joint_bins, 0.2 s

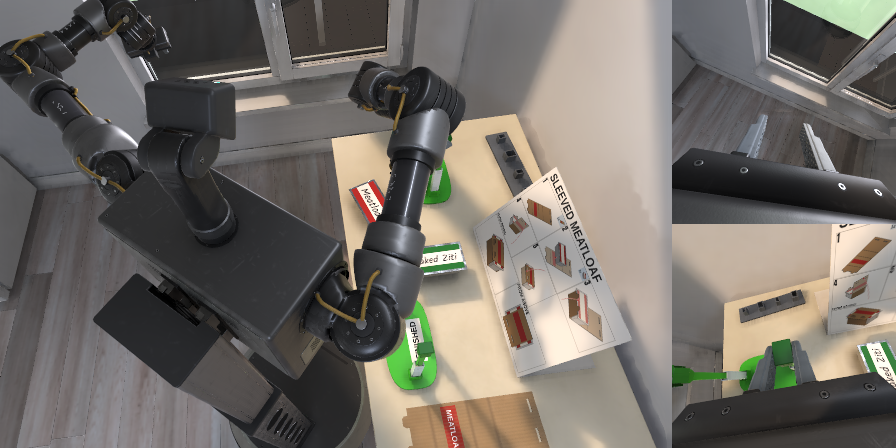R joints 108 -13 -133 74 -78 -1 42, 648 -123 259, 45 -50 -74, -75 -66 -1, 22. L joints 136 83 -132 98 -77 -29 -27, 465 714 313, 37 49 -79, 80 -60 0, 46. Torso joints 837. Camera -107 -373 1183, 38 32 -87, 56 -82 -6

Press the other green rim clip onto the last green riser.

126 128 127 127 129 127 128 0 128 127 128 128 129 128 128 108 128
